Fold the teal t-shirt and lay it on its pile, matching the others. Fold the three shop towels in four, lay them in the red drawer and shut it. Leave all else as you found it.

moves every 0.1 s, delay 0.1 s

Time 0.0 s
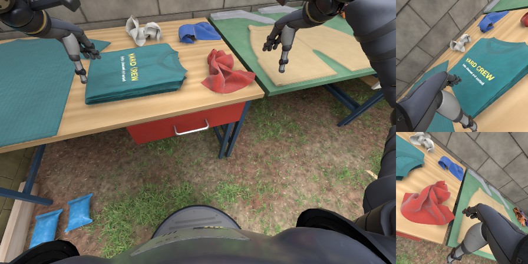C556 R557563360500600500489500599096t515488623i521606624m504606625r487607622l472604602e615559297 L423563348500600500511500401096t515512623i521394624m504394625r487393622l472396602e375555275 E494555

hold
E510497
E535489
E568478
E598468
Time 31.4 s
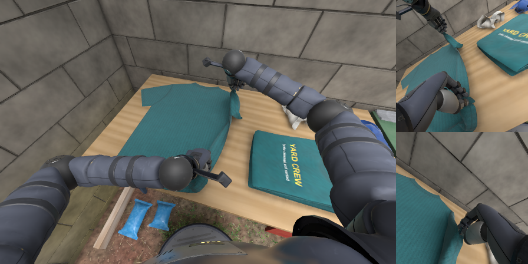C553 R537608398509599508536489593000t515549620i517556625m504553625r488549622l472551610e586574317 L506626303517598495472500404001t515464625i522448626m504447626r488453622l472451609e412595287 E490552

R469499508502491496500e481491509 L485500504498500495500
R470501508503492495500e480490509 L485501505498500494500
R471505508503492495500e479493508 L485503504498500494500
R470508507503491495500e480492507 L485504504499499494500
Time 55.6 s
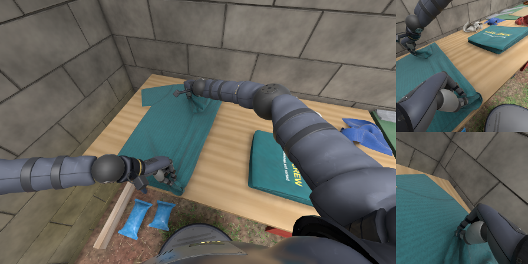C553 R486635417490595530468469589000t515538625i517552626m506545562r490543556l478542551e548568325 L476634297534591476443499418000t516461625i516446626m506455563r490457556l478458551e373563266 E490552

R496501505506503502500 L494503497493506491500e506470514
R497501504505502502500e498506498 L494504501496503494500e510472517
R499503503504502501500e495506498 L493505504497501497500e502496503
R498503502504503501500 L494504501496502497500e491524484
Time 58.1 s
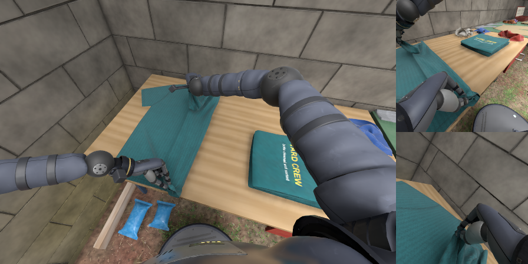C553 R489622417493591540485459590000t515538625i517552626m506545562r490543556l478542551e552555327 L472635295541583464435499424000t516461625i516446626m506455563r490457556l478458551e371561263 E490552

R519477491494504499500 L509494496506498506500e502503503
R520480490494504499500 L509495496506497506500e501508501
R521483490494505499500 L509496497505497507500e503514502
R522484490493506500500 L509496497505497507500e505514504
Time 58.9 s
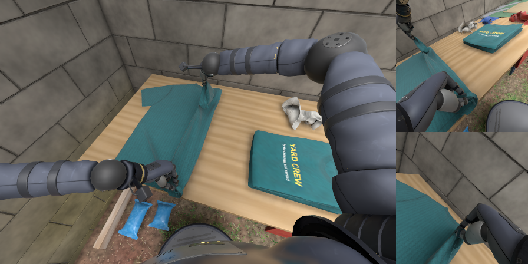C553 R508606407499597523499477597000t515538625i517552626m506545562r490543556l478542551e569538324 L479631292526595480442499419000t515461625i516446626m506455563r490457556l478458551e375568267 E490552

R530490487492507500500 L511498495505497508500
R530492488493507500500 L511499495505496507500
R529496488494508501500 L511499495505496507500
R528499488495508502500 L511499496504497507500
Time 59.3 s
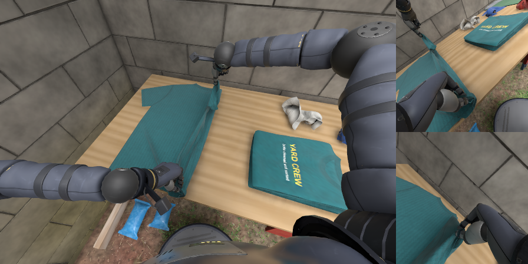C553 R521601401500599513510487599000t515538625i517552626m506545562r490543556l478542551e579533321 L484630290516598490446500416000t515461625i516446626m506455563r490457556l478458551e382574275 E490552

R528502488496508503500 L511501496503498507500
R528504489498509504500 L510502496503498506500
R528507489499509504500 L510503496503497506500
R528510489499509504500 L510503496503497506500
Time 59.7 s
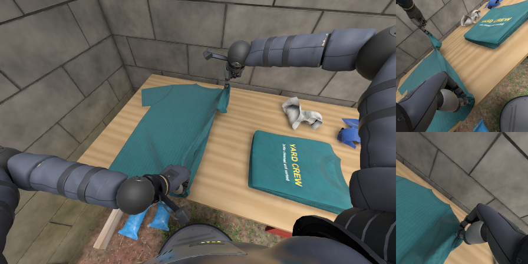C553 R534602396497600508523493597000t515538625i517552626m506545562r490543556l478542551e588533317 L488631289506600496450499413000t515461625i516446626m506455563r490457556l478458551e392579283 E490552

R529513489498509504500 L510504496503498506500
R529516490498508504500 L509504497504498506500
R525516491499508504500e517505490 L508504497503498505500e525503514
R521515492499507504500 L507504497502498504500e523498513
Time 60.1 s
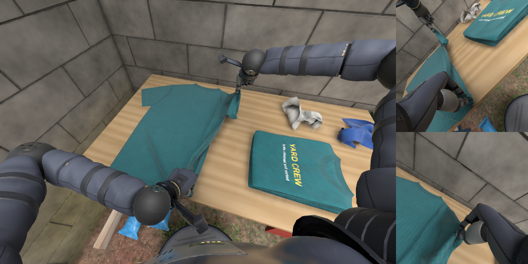C553 R546608391492599506536497593000t515538625i517552626m506545562r490543556l478542551e598536312 L492632287498600501454500411000t515461625i516446626m506455563r490457556l478458551e404583290 E490552

R516511494499505503500 L505503498502498503500e518500509
R511508496499503501500 L504502499502499502500
R506504498 L502502499
R501501499500501500500
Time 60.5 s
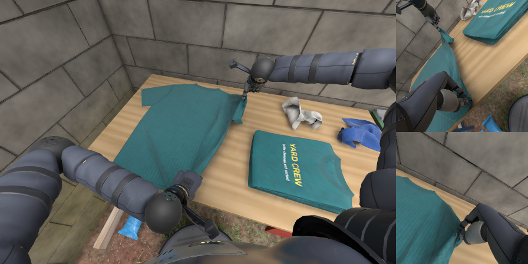C553 R553613389488599506544500590000t515538625i517552626m506545562r490543556l478542551e603538309 L494633287493600504456500410000t515461625i516446626m506455563r490457556l478458551e412583294 E490552

hold
R500500500
hold
R500500500
hold
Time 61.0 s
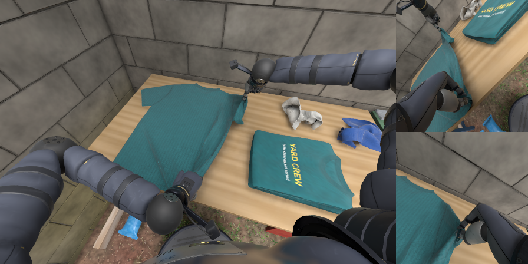C553 R554613389488599506544500590000t515538625i517552626m506545562r490543556l478542551e603538309 L495634287493600504456500410000t515461625i516446626m506455563r490457556l478458551e412583294 E490552

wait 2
R504502499500501501500 L501501499500501500500
R509506497501502502500 L502502499499503500500
R514510495502503503500 L504503498499505499500
R516513494502504503500 L505503498499507498500
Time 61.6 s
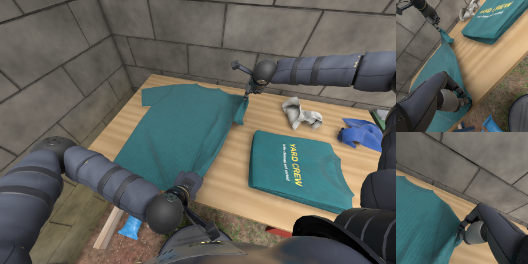C553 R556614388486599507546500589000t515538625i517552626m506545562r490543556l478542551e605539308 L495634286493600504454500411000t515461625i516446626m506455563r490457556l478458551e412583294 E490552

R516514493502505504500 L505504498499508498500
R516514494502505504500e515516489 L504504498499507498500
R515516494502505503500e513516490 L504504498499507499500
R515516495502505503500e510513492 L505504498499507499500
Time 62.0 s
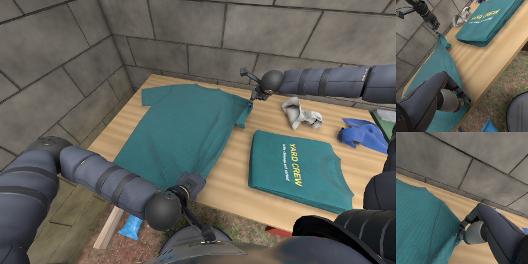C553 R563621386482598511551500586000t515538625i517552626m506545562r490543556l478542551e611544304 L497636286496600503445500417000t515461625i516446626m506455563r490457556l478458551e410583293 E490552

R513516496502504503500e508511493 L505505498499506498500
R512517496502503503500e506507494 L504505498499506498500
R512519495502503503500 L503505498499505499500
R511518497502503503500 L504504499499505499500
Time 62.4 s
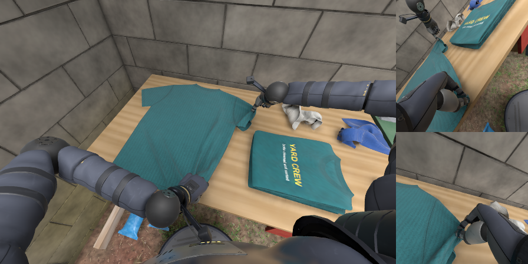C553 R568628384478596515557500582000t515538625i517552626m506545562r490543556l478542551e614548301 L499638285498600502437500423000t515461625i516446626m506455563r490457556l478458551e409582293 E490552

R510520496502503502500 L504505499499505499500
R510519497502502502500 L504506499499505499500
R508518497502502502500 L503505499499504499500
R506516498501502502500 L503504498499503499500
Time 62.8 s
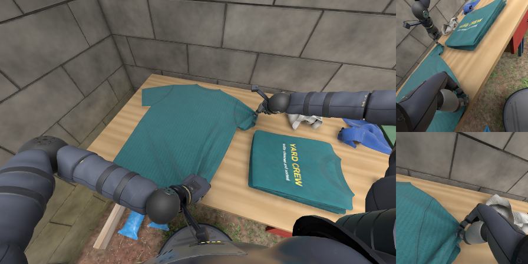C553 R573636383475595519560500580000t515538625i517552626m506545562r490543556l478542551e616552299 L501640284499600501431500428000t515461625i516446626m506455563r490457556l478458551e408582293 E490552

R504512498 L502503498500503499500e501497501
R503508499501501501500 L502502499e501497501
R501505499 L501501500500501500500
hold
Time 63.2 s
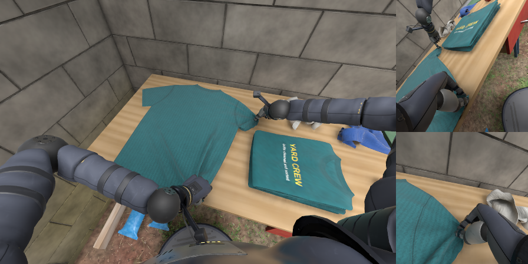C553 R575642382473594521562500579000t515538625i517552626m506545562r490543556l478542551e616555299 L502642284500600500428500430000t515461625i516446626m506455563r490457556l478458551e408581293 E490552

hold
Li507534482
Rt503529486i505473486m500500502r500500501l500500501 Lt503473487i506528486m500500501r500500501l500500501
Rt501507495i501498498m500499506r500499502l500499503 Lt501494496i502507496m500502504r500501502
Rt500486499i499517500m500497508r500498506l500499505 Lt500515499i499485500m500502507r500502505l501503505
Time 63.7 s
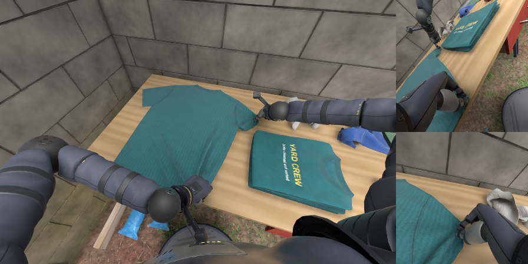C553 R575643382473594521562500579000t515538625i517552626m506545564r490543557l478542551e616556299 L502642284500600500428500431000t515461625i516446626m506455563r490458557l478458551e408581293 E490552

Rt500481500i498523501m500499508l501498507 Lt500520500i499480500m500501506r500502508l501502504
Rt500479500i498523499m500499504 Lt499522500i498478499m500500504r500501507
Rt500490500i499510499m500500502r500500502l501499503 Lt499510500i499490499m500500502l500500502
Rt500498500i500502499m500500502r500500502 Li500498500m500500502r500500502
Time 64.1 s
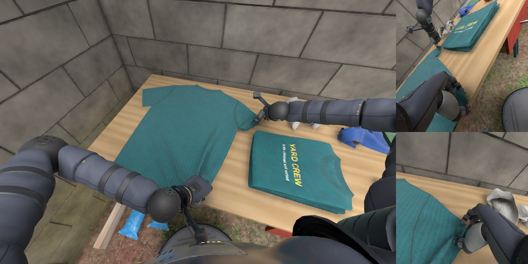C553 R575643382473594521562500579025t515519624i515575625m506543572r490541562l479539558e616556299 L502642284500600500428500431024t515481624i515425625m506457571r490460565l478460556e408581293 E490552

Rm500501502r500500502l500500501 Lt500499500m500499504l500500502
Rr500500502 Lm500499503
Rr500500502 Ll501500502
hold
Rt500502500i500499500
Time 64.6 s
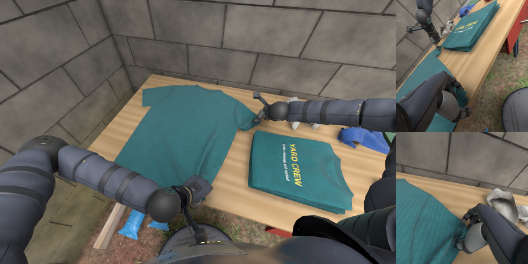C553 R575643382473594521562500579025t515519624i515575625m506543574r490541565l478539560e616556299 L502642284500600500428500431025t515481624i515425626m506456574r490460566l479461559e408581293 E490552

Rt500507499i500495500m500500498r500500499l501500499
Rt500510498i500492499m500500497r500500497l501500497
Rt500507499m500500497
Rt500503500i500497500m500500497r500500497l500500497
Rt500499501i500500501m500500497r500500497l500500498
